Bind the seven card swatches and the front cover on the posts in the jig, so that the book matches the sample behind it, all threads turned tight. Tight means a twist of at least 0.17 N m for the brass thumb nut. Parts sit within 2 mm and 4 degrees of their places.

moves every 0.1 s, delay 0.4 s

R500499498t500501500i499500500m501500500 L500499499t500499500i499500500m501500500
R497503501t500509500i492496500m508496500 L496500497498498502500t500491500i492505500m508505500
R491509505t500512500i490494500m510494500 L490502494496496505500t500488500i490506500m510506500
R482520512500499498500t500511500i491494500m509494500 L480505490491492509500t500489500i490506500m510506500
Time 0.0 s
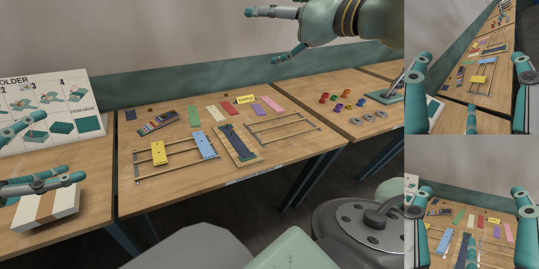C541 R544520370455522586586535536142t500418647i571541647m429541647e628539294 L429566308561519577578501437142t500582647i571459647m429459647e379607219

R473531518500499497500t500508499i491495499m509495499 L470508487486488514500t500492500i491505500m509505500
R465542524500499496500t500506500i491495500m509495500 L462511484482485518500t500494500i490506500m510506500
R459549529499498494500t500505500i491495500m509495500 L457513483480483521500t500495500i490506500m510506500
R456553531499497493500t500506500i490494500m510494500 L454514482479481522500t500495500i490505500m510505500
R455554532499497491500t500507500i490494500m510494500 L453515481478480522500t500493500i490506500m510506500
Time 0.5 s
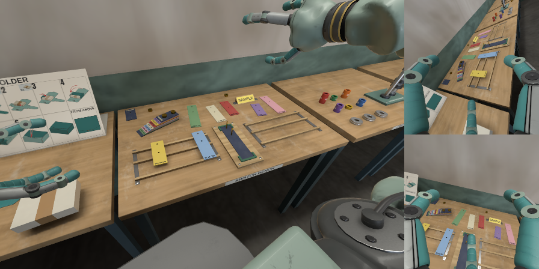C541 R539525374455523586587534537119t500432647i559534647m441534647e625541300 L423568306554530579582503443120t500568647i559466647m441466647e374601215

R455555532499496490500t500508500i490494500m510494500 L453515481478480522500t500492500i490506500m510506500e484450492
R454554532499495489500t500508500i491495500m509495500 L453514481478480523500t500492500i491505500m509505500e487455498
R454554532499494487500t500508500i496498500m504498500 L454514481479481522500t500491500i496502500m504502500
R454555533499494486500t500508500i497498500m503498500e455534533 L456513482480482521500t500491500i497502500m503502500
R454554533499493485500t500508500e457524529 L463511485483484518500t500492500
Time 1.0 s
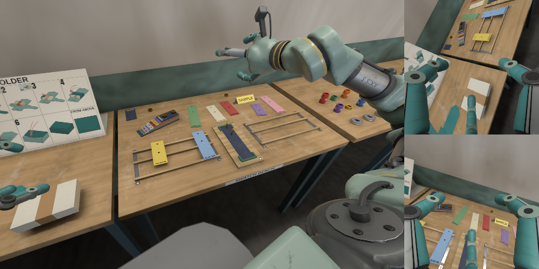C541 R522547386454529584588525539090t500442647i544525647m456525647e612558322 L405575299520564574592515463090t500558647i544475647m456475647e364579207

R454554533498492483500t500501500i495497499m505497499e455521527 L472508488486488514500t500500499i496503499m504503499
R454554533498490482500t500503499i491495498m509495498 L482505492491492509500t500497499i492505498m508505498
R454554532498488481500t500502500i498499500m502499500 Li498501500m502501500
R454554532498486479500t500503500i503502501m497502501 L496501497498498502500t500493500i496502500m504502500
R455553533497484477500 Lt500498501i505497501m496497501
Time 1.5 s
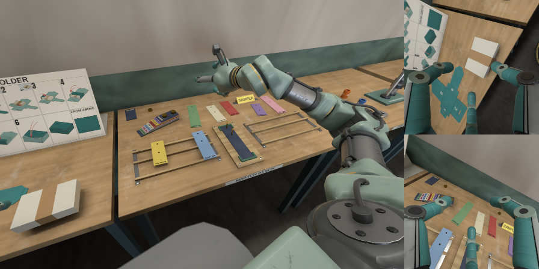C541 R504570400453540579588509547074t500453647i538522647m462522647e594571335 L387581292484582555592533478073t500547647i538478647m462478647e361564208

R456552533497481475500t500501500
R457550532496478474500 L501499499
R461545528496476473500 Lt500501500i502499500m498499500
R468537524496475474500
R477525517497477478500
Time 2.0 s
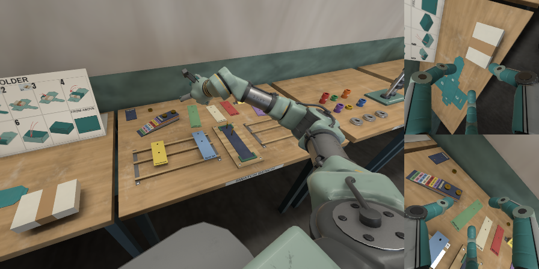C541 R485593414454557568576486564072t500456647i538522647m462522647e574576344 L384582291478584551591536480068t500543647i536479647m464479647e361562209

R486514511498481484500
R494505505499487490500
R498501501
hold
R501499499500499499500
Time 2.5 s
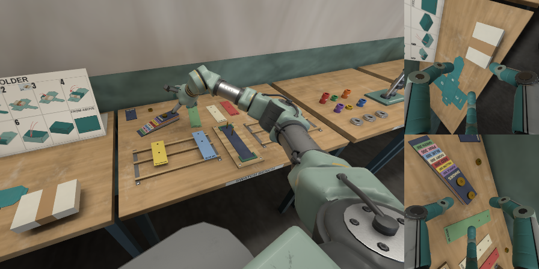C541 R473608423457575550544470584072t500456647i538522647m462522647e554572350 L385582291478584550591536480072t500544647i538478647m462478647e362562209

hold
hold
R500498499
hold
hold
L501498499
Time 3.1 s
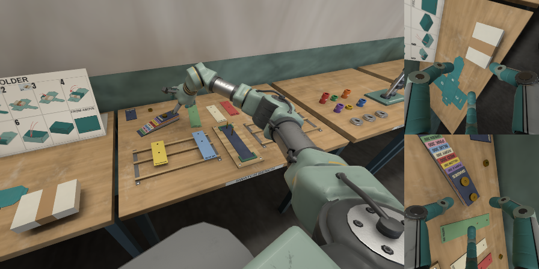C541 R472609423458578546537468587072t500456647i538522647m462522647e551570350 L385582291478584551591536480072t500544647i538478647m462478647e361562209

L502497498
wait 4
B501497497
B505489490
B509477480
B513465471
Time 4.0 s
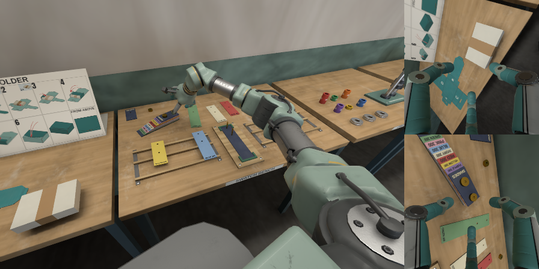C541 R472609423458578546537468587072t500456647i538522647m462522647e551570350 L385582291478584551591535480072t500544647i538478647m462478647e361562209

B516456462
B519448455
B520442450
B521439448
B521439447
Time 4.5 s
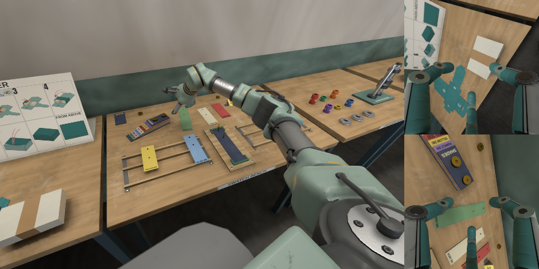C541 R473609425458578547537468587072t500456647i538522647m462522647e556571353 L386582292479583551592535480072t500544647i538478647m462478647e364562216

B521441448
B520445452
B518451457
B515458464
B512468473
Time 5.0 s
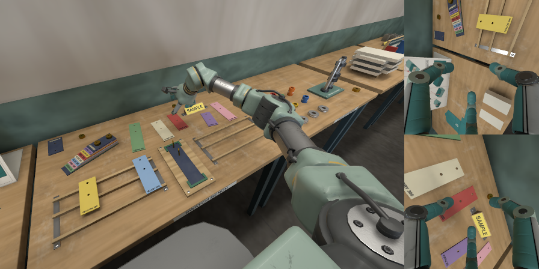C541 R472609423458578546537468587072t500456647i538522647m462522647e556570351 L385582291478584551591535480072t500544647i538478647m462478647e363562214

L498499496 B508480482
B503492492
hold
hold
hold
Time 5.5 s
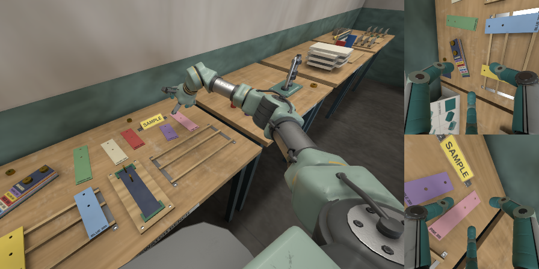C542 R472609423457578546537469587072t500456647i538522647m462522647e551570349 L385581290478584550591536480072t500544647i538478647m462478647e360562208

hold
hold
hold
hold
hold
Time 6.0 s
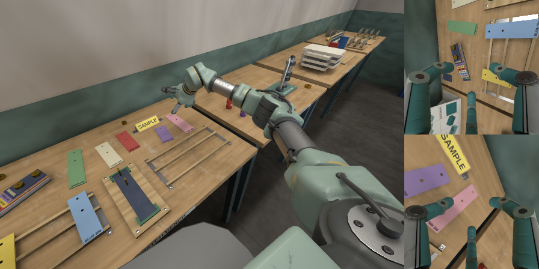C541 R473609424458578547537468587072t500456647i538522647m462522647e552570351 L385582291479583551591535480072t500544647i538478647m462478647e362562210

hold
hold
hold
L500505508501499500500
L499511518501497500500
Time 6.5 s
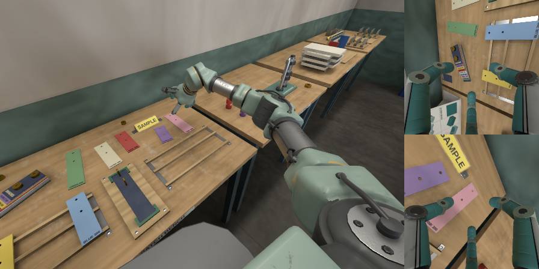C541 R472609423458578546537468587072t500456647i538522647m462522647e551570350 L385582291478584551591536480072t500544647i538478647m462478647e361562209

L497522533502495499500
L495531547503493499500e505510532
L494539558503492499500e507511538
L493543564504491499500e509506542
L493545567505490499500e512507546
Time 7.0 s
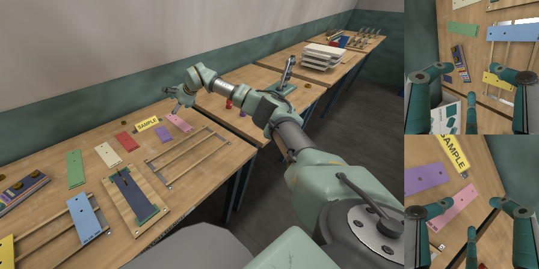C541 R472609424458578546537468587072t500456647i538522647m462522647e551570350 L384585296477583551592535483072t500544647i538478647m462478647e362564213

L492546568505490499500e515507549
L492546569505490499500e518504552
L492544569506490499500e522505554
L492540567506490499500e525504554
L493533563505491499500e528504553
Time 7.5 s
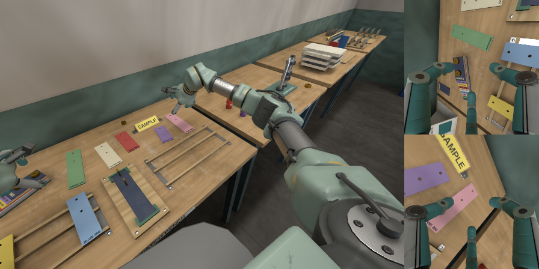C541 R472609423458578546537468587072t500456647i538522647m462522647e551570350 L381603321473581551594534496072t500544647i538478647m462478647e366567229

L494524552504493500500e526501545
L495514539504495500500e521502533
L497506523503497500500
hold
hold
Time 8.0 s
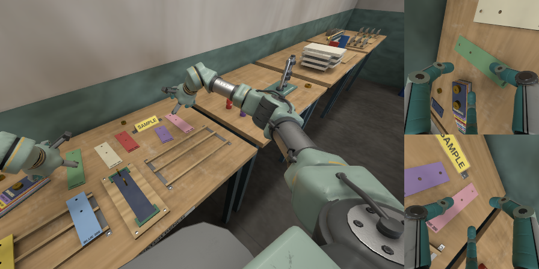C541 R472609423458578546537468587072t500456647i538522647m462522647e551570350 L378618345468579552594532509072t500544647i538478647m462478647e373568246

hold
hold
hold
hold
hold
L499498498
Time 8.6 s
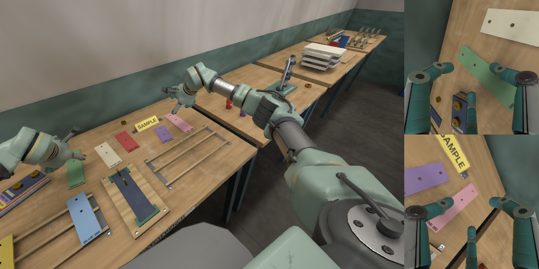C541 R472609423457578546537468587072t500456647i538522647m462522647e551570350 L377620353466578553594532514072t500544647i538478647m462478647e378568254

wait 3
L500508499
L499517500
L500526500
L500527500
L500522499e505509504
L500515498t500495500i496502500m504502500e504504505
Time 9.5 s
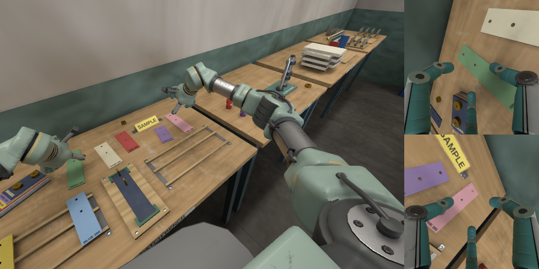C541 R472609423457578546537468587072t500456647i538522647m462522647e551570350 L377621353466578553594532514072t500544647i538478647m462478647e378568254

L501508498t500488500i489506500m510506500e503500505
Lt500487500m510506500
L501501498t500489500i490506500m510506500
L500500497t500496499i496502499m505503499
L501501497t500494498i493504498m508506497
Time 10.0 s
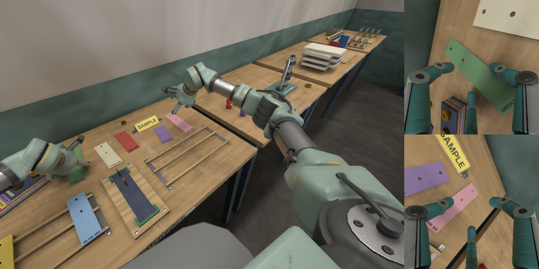C541 R472609423457578546537468587072t500456647i538522647m462522647e551570350 L377631354466578553594532514067t500542647i537479647m464479647e379573255

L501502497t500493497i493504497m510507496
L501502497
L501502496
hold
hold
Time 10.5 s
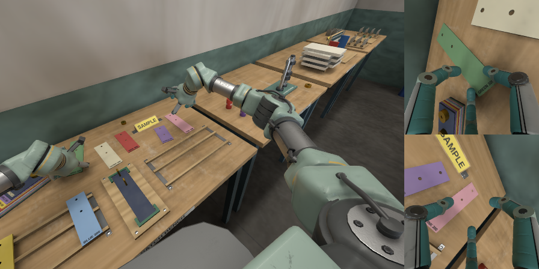C541 R472609423457578546537468587072t500456647i538522647m462522647e551570350 L377631353466578553594532514046t500531647i524486645m472481647e379573254

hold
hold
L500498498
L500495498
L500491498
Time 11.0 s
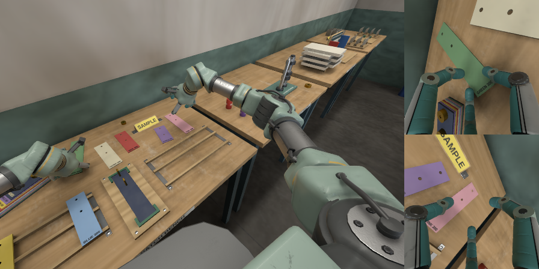C541 R472609423457578546537468587072t500456647i538522647m462522647e551570350 L377632353466577553594531514041t500530646i520489644m474479647e379573254

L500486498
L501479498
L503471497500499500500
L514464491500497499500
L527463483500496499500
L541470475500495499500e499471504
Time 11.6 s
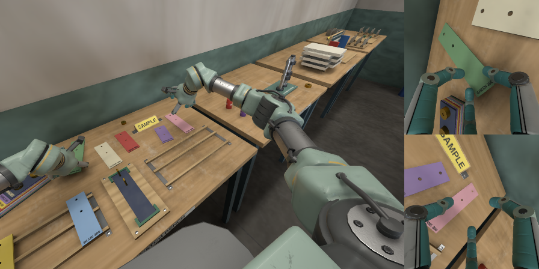C541 R472609423457578546537468587072t500456647i538522647m462522647e551570350 L377629353466578553594532514041t500531646i520489644m474480646e379571254

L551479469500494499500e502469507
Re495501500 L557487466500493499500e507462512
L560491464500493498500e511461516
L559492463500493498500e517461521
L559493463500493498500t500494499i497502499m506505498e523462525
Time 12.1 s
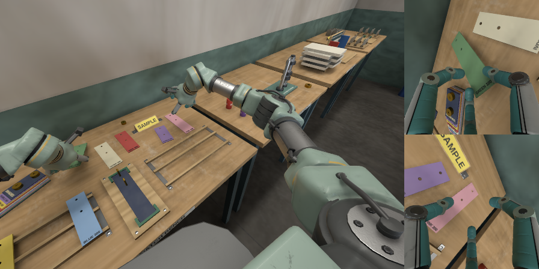C541 R472609423457578546537468587072t500456647i538522647m462522647e551570350 L388617346464578551593531519041t500531646i520489644m474480646e377560254

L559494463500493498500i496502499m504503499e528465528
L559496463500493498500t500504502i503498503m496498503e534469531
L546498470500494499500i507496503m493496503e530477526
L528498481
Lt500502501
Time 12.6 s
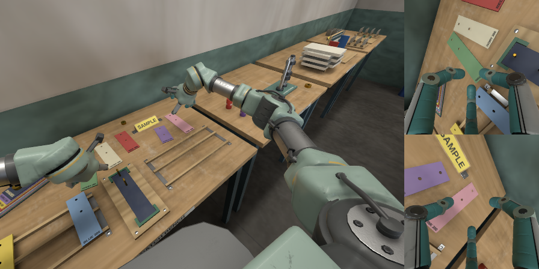C541 R472609423457578546537468587072t500456647i538522647m462522647e551570350 L412614332461578549592528528025t500522644i518490643m483490643e383544262

hold
hold
hold
hold
hold
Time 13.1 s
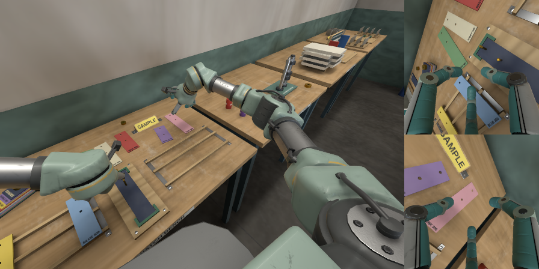C541 R472609423457578546537468587072t500456647i538522647m462522647e551570350 L424613325459579547590528532040t500528647i524486646m476486646e391537269

Re496502501 Le499502499
R500497498 L499498498
Re496506501 Le499505497
Re495508502 Le499507496
Re495511502 L500498499e499509495
Re495511502 Le499509494
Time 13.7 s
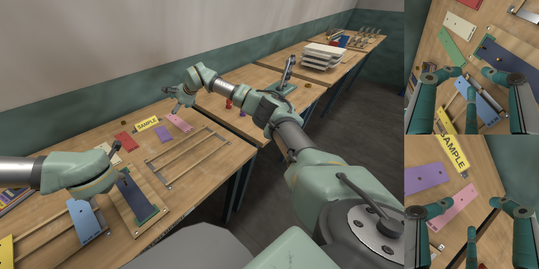C541 R472608423457578546537468587072t500456647i538522647m462522647e551570350 L424613325459579546591528532040t500528647i524486646m476486646e391537268

Re495511502 Le499509494
Re494511502 Le499509494
Re494510502 Le500509494
Re494510502 Le500510494
Re494511502 Le500511494
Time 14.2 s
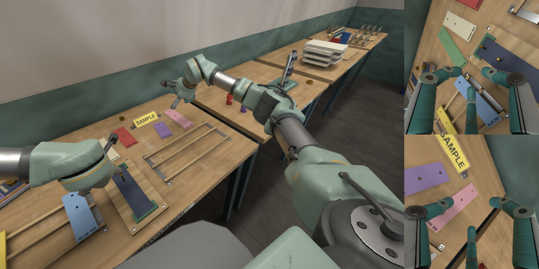C541 R472600423457578546537468587072t500456647i538522647m462522647e551566351 L424605325460579546591527532040t500528647i524486646m476486646e391531267

R500499498e494510501 L500499498e500511494
Re494509501 Le500509495
hold
Re494504501 L499499499e500505498
hold
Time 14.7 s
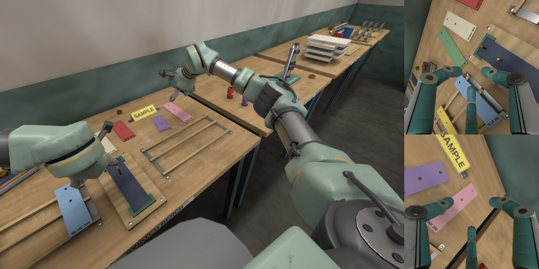C541 R472591423457578546537468587072t500456647i538522647m462522647e550560351 L424595325459579546591528532040t500528647i524486646m476486646e391525264

hold
L500499499
hold
hold
R500505499 L492501504500502500500t500506500i505497501m494497501
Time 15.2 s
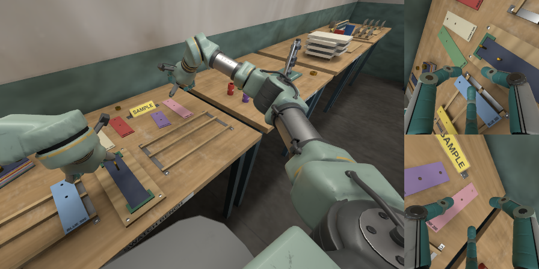C541 R472587423457578546537468587072t500456647i538522647m462522647e550558351 L424591325459579546591528532040t500528647i524486646m476486646e391522263

R500512499501500501500 L483503512500503501500t500515500i513493501m487493501
R500521499502500502500 L468506523500506501500t500515500i513493500m487493500
R500527498503501503500 L457509533500509501500
R500526498503501503500 L446510541500511501500
R500521498 L441511545500513502500
R500512498502500501500 L440512544500513502500
L444512540500512502500
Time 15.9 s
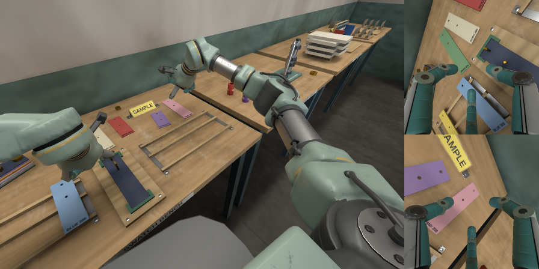C541 R472591423456577547538468587072t500456647i538522647m462522647e551562351 L418592330461579548592528529066t500542647i535480647m465480647e387526260

L455510532501509502500
L467506524501507502500
L481503514
R500498499
hold
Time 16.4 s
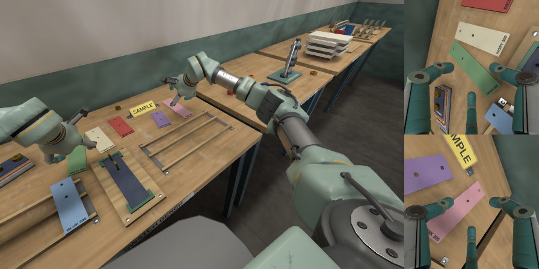C541 R472598423455574550539466586072t500456647i538522647m462522647e553566350 L396598348468579553594530513071t500544647i538478646m462478646e381536257

L500499499
hold
hold
hold
R500498498
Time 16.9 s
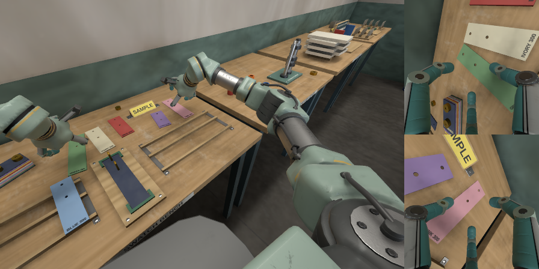C541 R472598423455574550539466586072t500456647i538522647m462522647e553566350 L389599353469578555594532508071t500544647i538478646m462478646e380538257

R500497497
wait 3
L500507499
L501516499
L501523499
L501525499
L500521499
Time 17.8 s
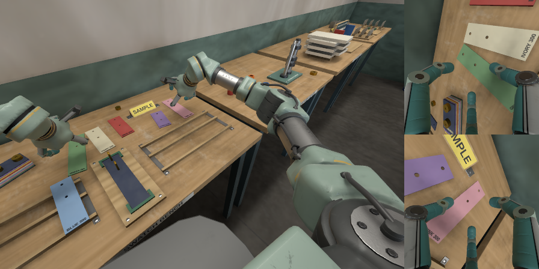C541 R472598423455574550539466586072t500456647i538522647m462522647e553566350 L389599353469578555594532508071t500544647i538478646m462478646e380538257

L500515499t500496500i496502500m503502500
L500508498t500488500i490506500m510506500
L500503498t500488500i490506500m510506500
L500501497t500488500i490506500m510506500
L501501497t500497499i496502499m504502499
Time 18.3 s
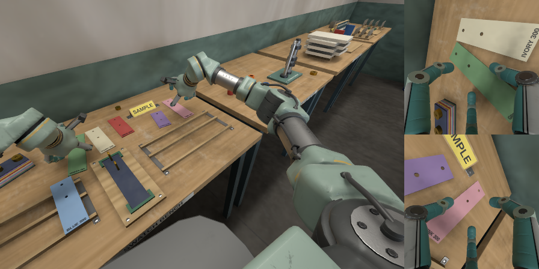C541 R472598423455574550539466586072t500456647i538522647m462522647e553566350 L390607353469578555594532508071t500544647i538478646m462478646e380543258

L501501497t500495498i494503498m507505498
L501502497t500493497i493504497m510507496
hold
L501502496
Lm509508497
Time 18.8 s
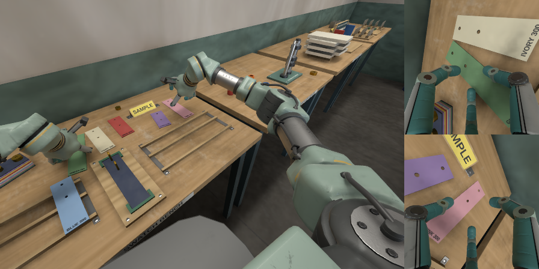C541 R472598423455574550539466586072t500456647i538522647m462522647e553566350 L390609353469578555594532509048t500531647i526485646m471482647e380545258

L500501497
hold
hold
L500498498
L500495498
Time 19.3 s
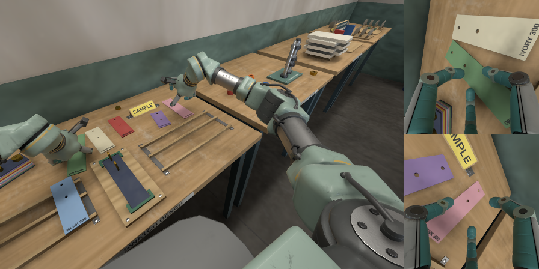C541 R472598423455574550539466586072t500456647i538522647m462522647e553566350 L390610352469578555595531509042t500530646i520489643m472480647e380545258

L500491498
L500486499
L501478498
L503471497500499500500
L513465489500497499500
L525462481500494499500
L538469471500492498500
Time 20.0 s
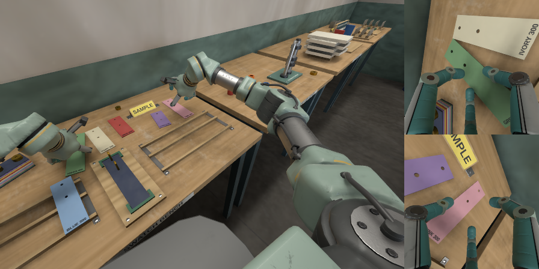C541 R472598423455574550539466586072t500456647i538522647m462522647e553566350 L390607352469578555594532508042t500531646i520489643m473480647e380542257

L548479464500491498500
L553487460500490498500
L555491458500490499500
L555492458500490499500
L555494457500490498500
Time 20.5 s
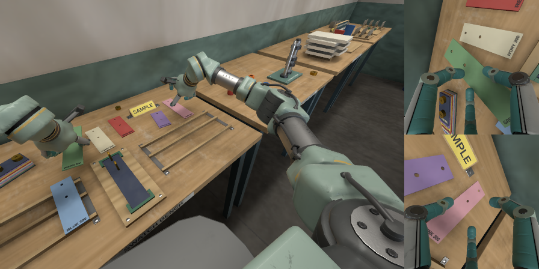C541 R472598423455574550539466586072t500456647i538522647m462522647e553566350 L399595346467578553594530514042t500531646i520489643m473480647e382532257

L553496459500490498500
L549498462500491498500
L540501469500492499500
L530503476500494499500
L518502485
